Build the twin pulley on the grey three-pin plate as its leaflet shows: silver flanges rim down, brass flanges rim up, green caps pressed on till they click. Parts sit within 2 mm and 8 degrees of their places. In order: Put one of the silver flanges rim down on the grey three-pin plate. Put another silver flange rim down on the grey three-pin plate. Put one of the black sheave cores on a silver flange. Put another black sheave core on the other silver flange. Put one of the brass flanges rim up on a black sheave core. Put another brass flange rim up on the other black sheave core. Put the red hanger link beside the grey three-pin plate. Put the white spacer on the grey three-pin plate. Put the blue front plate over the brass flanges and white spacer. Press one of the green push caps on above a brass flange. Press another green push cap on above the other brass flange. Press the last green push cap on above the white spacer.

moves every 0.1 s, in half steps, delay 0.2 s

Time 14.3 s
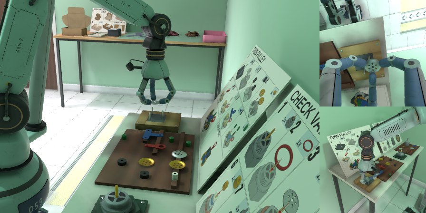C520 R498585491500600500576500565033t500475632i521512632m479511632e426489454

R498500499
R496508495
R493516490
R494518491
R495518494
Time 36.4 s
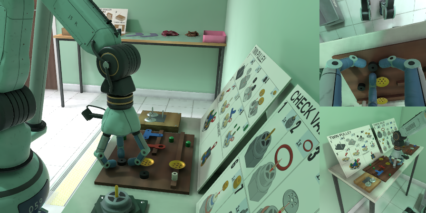C520 R478598415500600500576500565032t500476632i521512632m479512632e415485448

Rt500502499i496497498m504498498
Rt500502499i496497498m504497498
Rt500502500i497498499
Rt500502500i498499500m502499500
Rt500502500i498499500m502499500
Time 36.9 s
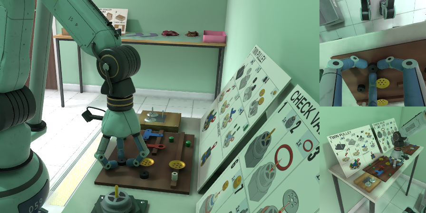C520 R478599415500600500576500565024t500478631i517509630m483510630e415485448

Rt500502500i498499500m502499500
Rt500502500i498499500m502499500
Rt500502500i498499500m502499500
Rt500502500i498499500
Rt500503499i497499499m503499499
Rm503498499
Ri497498499
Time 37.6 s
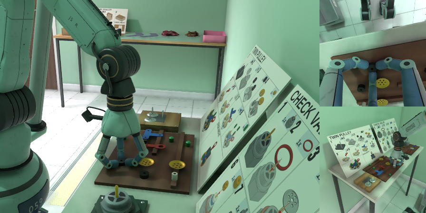C520 R478599415500600500576500565018t500481631i514508631m486508631e415485448

hold
hold
R500494500
R500484500
R500468500
R501456506
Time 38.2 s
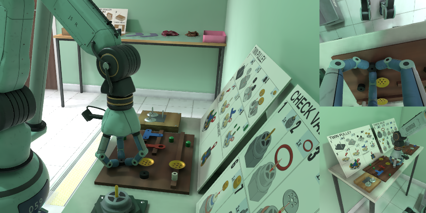C520 R478598415500600500576500565017t500482631i514508631m486508631e415485448

R506448529
R514446555
R521466580
R524490595
R527500602
